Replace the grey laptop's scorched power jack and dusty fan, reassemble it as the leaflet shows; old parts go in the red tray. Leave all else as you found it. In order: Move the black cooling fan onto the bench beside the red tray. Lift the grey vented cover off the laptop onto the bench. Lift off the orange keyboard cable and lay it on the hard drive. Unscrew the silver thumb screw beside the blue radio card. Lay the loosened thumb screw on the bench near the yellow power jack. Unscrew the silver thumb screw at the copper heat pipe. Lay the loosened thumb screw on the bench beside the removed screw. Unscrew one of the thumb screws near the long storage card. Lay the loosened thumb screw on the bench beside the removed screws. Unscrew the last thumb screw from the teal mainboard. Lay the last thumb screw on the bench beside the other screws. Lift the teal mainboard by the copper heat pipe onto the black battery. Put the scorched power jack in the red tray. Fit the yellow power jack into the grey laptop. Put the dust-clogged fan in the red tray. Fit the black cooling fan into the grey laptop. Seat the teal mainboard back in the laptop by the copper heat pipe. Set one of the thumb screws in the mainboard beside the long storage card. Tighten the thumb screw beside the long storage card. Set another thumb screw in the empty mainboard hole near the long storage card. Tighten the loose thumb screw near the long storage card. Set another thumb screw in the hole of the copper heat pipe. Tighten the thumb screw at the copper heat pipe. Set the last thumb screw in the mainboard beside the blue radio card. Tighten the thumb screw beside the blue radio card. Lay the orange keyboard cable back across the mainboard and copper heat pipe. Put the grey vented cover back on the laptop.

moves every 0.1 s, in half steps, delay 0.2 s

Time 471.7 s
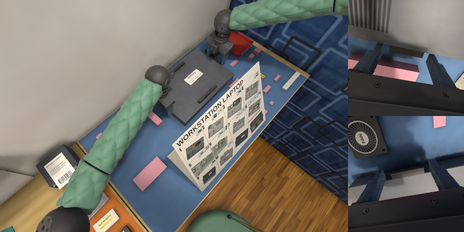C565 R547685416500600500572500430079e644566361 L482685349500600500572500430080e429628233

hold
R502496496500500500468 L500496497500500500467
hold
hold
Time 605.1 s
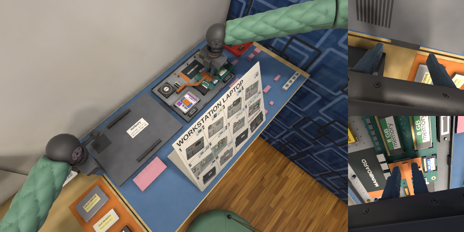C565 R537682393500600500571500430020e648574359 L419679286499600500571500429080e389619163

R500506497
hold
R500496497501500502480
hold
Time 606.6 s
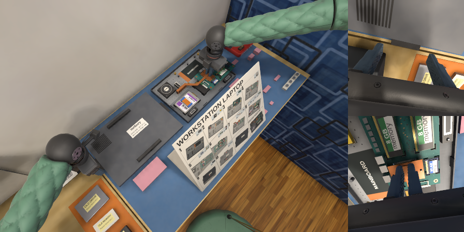C565 R537683393500600500571500429009e648575359 L419679286500600500571500429080e390619163

R469476508
R452484512
R443492516e427502525
R437494518
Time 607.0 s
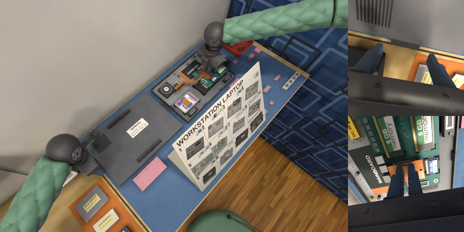C565 R533679394500600500571500429009e646574360 L419679286499600500571500429080e389619163

R438494517501500502500
R442494515
R446496517
R461506511
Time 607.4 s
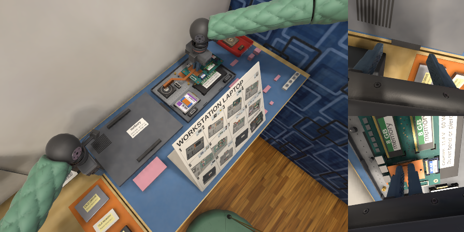C565 R520679398499600500571500429009e633575364 L419679286500600500571500429080e389619163

R480514502
R494510499
R499498498
hold
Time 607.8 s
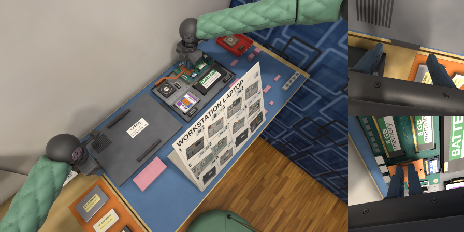C565 R512682401499600500571501429009e625577365 L419679286499600500571500429080e389619163

hold
R499502498
R499510498498500501500
R500508497
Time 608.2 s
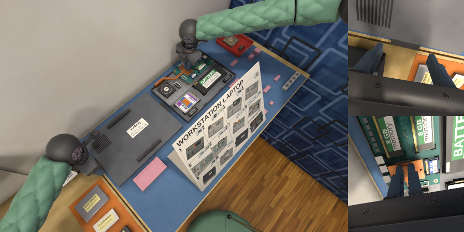C565 R511682401499600500571501429009e624577365 L419679286499600500571500429080e389619163

hold
R502496496502500499500
hold
hold
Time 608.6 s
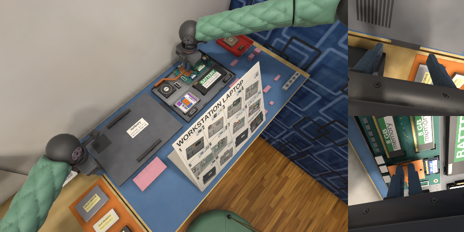C565 R511684401498600499571501429009e624578365 L419679286500600500571500429080e389619163

R500498497
R500500497
R500500497
hold
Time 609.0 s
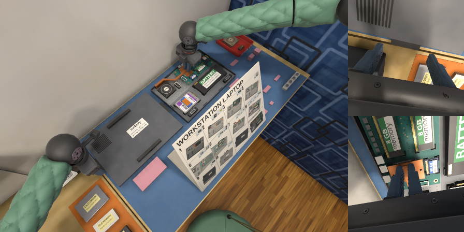C565 R511685401499600500571501429009e624578365 L419679286499600500571500429080e389619163

hold
R500496497500500500512
hold
hold
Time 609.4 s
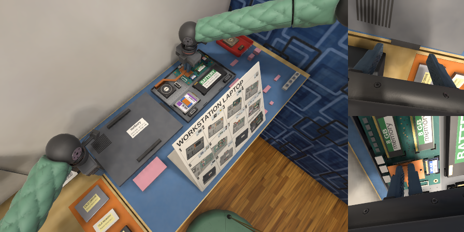C565 R511685401499600500571500429009e623579366 L419679286499600500571500429080e389619163

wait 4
R500494497
R500490497
R500484497e481496504
R505476497
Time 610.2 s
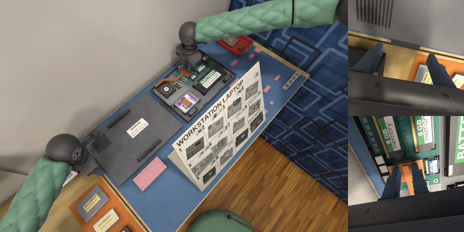C565 R511685401499600500571500429021e623579366 L419679286499600500571500429080e389619163

R531468495
R565466495
R594476494
R609488494
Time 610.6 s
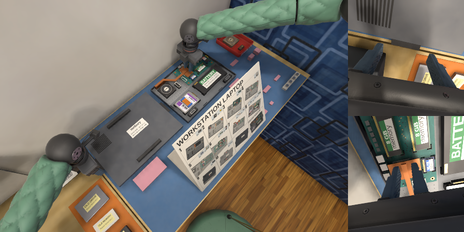C565 R512682401499600500571500429021e627576365 L419679286500600500571500429080e390619163

R609496494e571494476
R609498494e573490472
R607498492
R609496488
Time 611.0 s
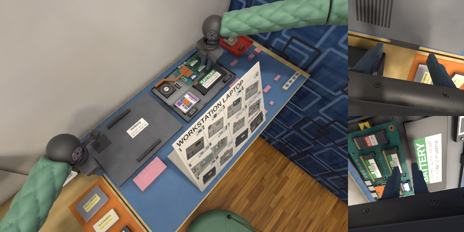C565 R533678400499600500571501429021e647574359 L419679286499600500571500429080e390619163

R610494485
R612496481
R610498478
R609498474
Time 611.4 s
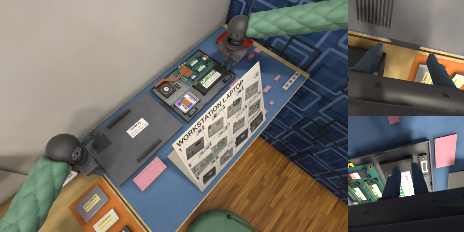C565 R560678399499600500571501429021e667572350 L419679286500600500571500429080e389620163

R607496470
R607496468
R602496464
R604496463
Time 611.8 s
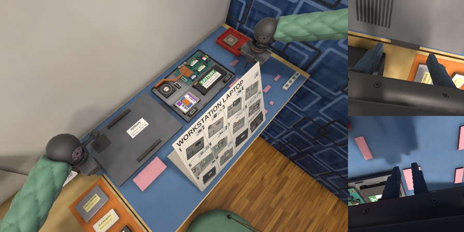C565 R584679394499600500571501429021e686571337 L419679286499600500571500429080e389620163

R603496461
R603498458e556494433 Le505502514
R605498457500502497500
R594500460
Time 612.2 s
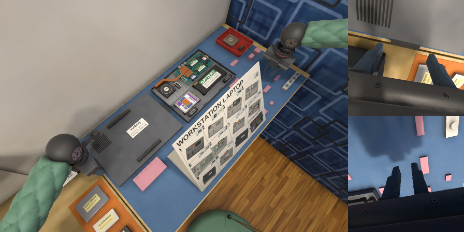C565 R607678387499600500571501430021e701567322 L419679286499600500571500429080e389620163

R574520469
R543534481
R517524493
R503506498
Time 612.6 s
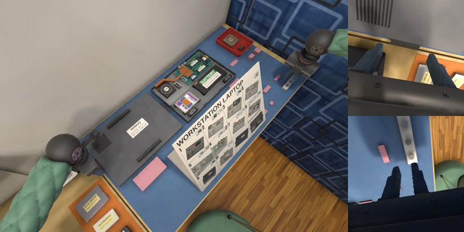C565 R626679380500600500570500429021e712565307 L419679286499600500571500429080e390620163

R500498497
hold
R501496494
R501506494
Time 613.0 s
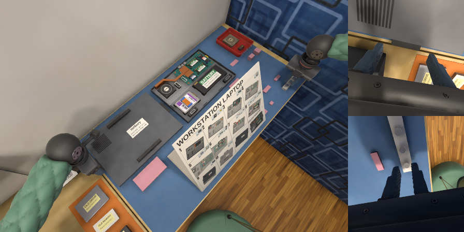C565 R629684379500600500570500429021e712565307 L419679286500600500571500429080e390620163

R500518497
R499520498e488508521
R499514498e491508519
R499506498e489506515
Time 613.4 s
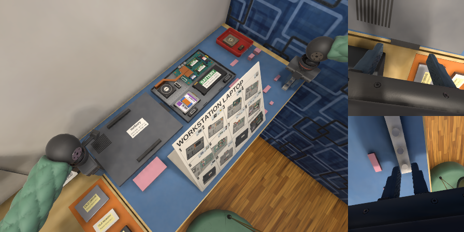C565 R629686378500600500570500429021e712565308 L419679286499600500571500429080e390620163

R499500496e490502514
Re494502512
R500496497500500500479
hold
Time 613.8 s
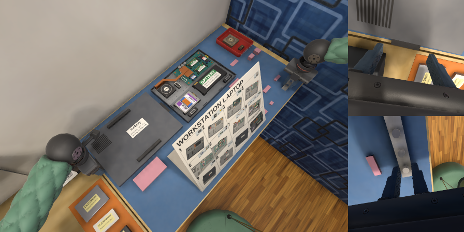C565 R629689378500600500570500429021e711566309 L419679286499600500571500429080e390620163

R499496498
hold
hold
hold
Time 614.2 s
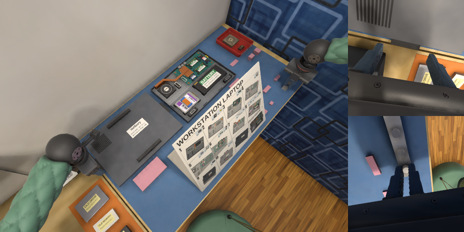C565 R629689378500600500570500429010e711566309 L419679286499600500571500429080e390620163

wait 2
R500484497
R499470498
R490446500
R477430506
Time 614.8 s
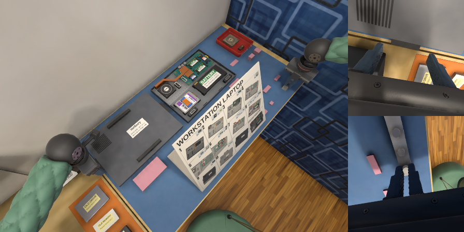C565 R629687378500600500570500429010e711566309 L419679286499600500571500429080e390620163

R451444518e482508530
R423468530e459516559
R407486539500498500500e442518581
R404494541
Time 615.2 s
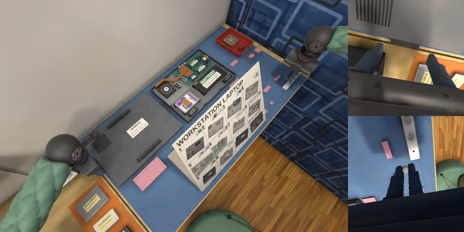C565 R621676381500600500570500429010e711565308 L419679286499600500571500429080e390620163

R405496539
R402494538
R406496537
R405496536
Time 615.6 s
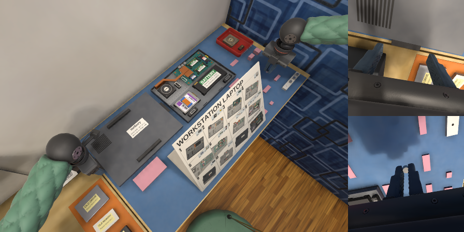C565 R600675390500600499571499429010e699568324 L419679286500600500571500429080e390620163

R405496536
R403496540e408510574
R405496539e407504569
R403494540
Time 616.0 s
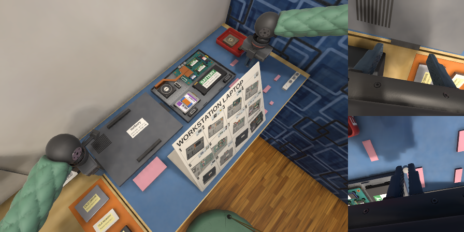C565 R582675398500600500571500429010e683571339 L419679286499600500571500429080e390620163

R405494539
R408496536
R413502533
R423510530
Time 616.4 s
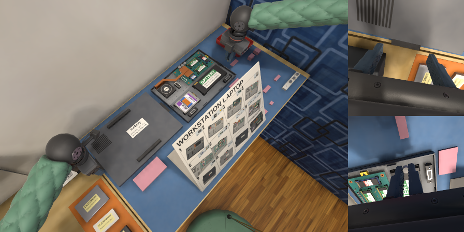C565 R558675408500600499571500429010e664572351 L419679286499600500571500429080e390620163

R448526520
R476540507e448516520
R493528500e467508512
hold
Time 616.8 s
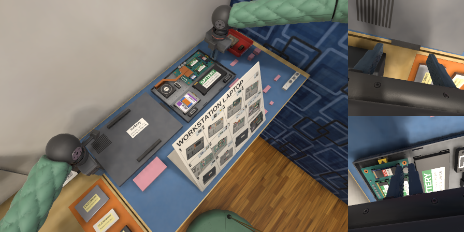C565 R544680414500600499571499429010e648574359 L419679286500600500571500429080e390620163

hold
hold
R500498497
R500502497
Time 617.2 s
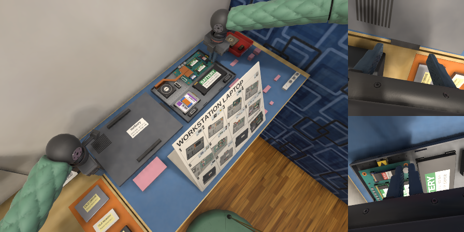C565 R543683414500600500571500429010e646575360 L419679286499600500571500429080e390620163

R499504496
R499506496
R500506497
R500506497
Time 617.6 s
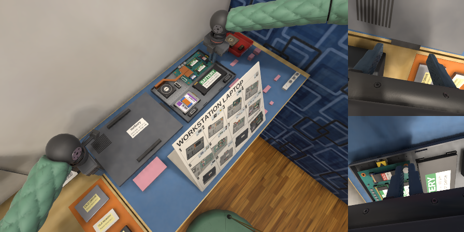C565 R543684414500600500571500429010e646575360 L419679286500600500571500429080e390620163

hold
hold
R500498497500498500510
R500498497500498500504
hold
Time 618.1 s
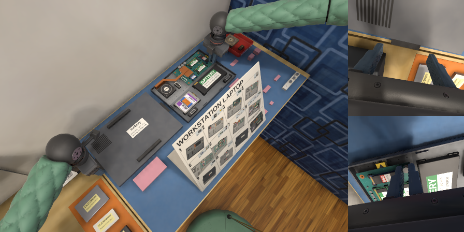C565 R543686414500600500571500429010e645576360 L419679286499600500571500429080e390620163

R500498497
hold
hold
R499496496
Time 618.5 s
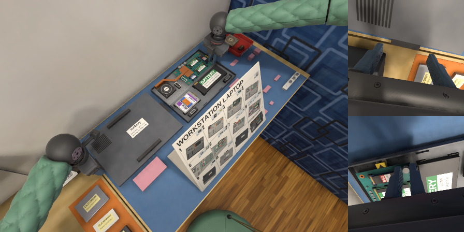C565 R543686414500600500571500430014e645576360 L419679286499600500571500429080e390620163

R489496491
R477494485
R486494480
R506494484
R528496505
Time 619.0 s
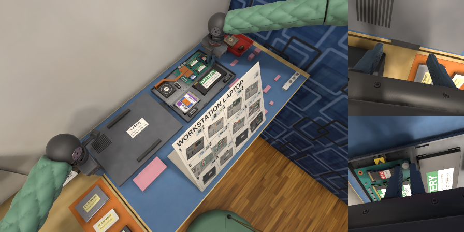C565 R541686412500600500571500430014e644576360 L419679286499600500571500429080e390620163

R537496528
R529496531
R502496516
R476496490e459504515
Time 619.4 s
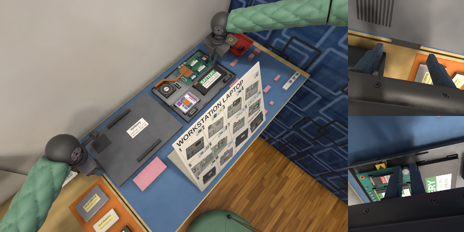C565 R544686415499600500572500430014e646576359 L419679286500600500571500429080e390620162

R462496468e465498513
R473494465503500500500
R501496477
R528496505502500503500
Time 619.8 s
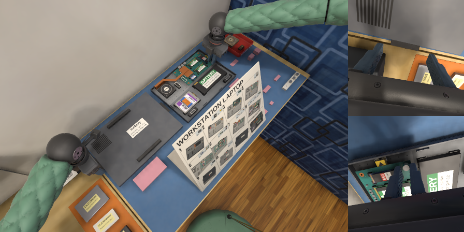C565 R541686413500600500571500430014e644576360 L419679286499600500570500429080e390620163

R539498526503500505500
R529498531503502505500
R502496516504502502500
R476496490504500502500
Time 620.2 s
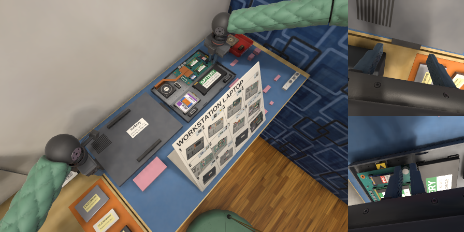C565 R544686414498600502572503430014e648576359 L418679286500600500571500429080e389620163

R462496468505500504500
R476498466505500504500
R499498478503500505500
R526498506503500505500e511500495
